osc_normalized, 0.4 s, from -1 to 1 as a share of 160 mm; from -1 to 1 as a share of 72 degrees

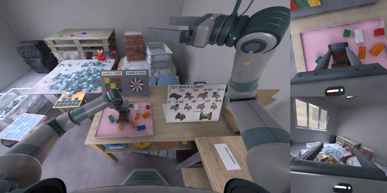R 550 -62 630, 64 76 -7, 77 -64 9, 128. L 583 178 60, 30 1 -95, 2 -100 0, 63. Head 0 47. Camera 132 -1 712, 68 0 -73, 0 -100 0

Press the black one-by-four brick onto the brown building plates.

[0.006, 0.004, -0.002, 0.000, 0.000, 0.000, -1.00, 0.002, -0.003, 0.053, 0.000, 0.000, 0.000, 0.18, 0.000, 0.000]
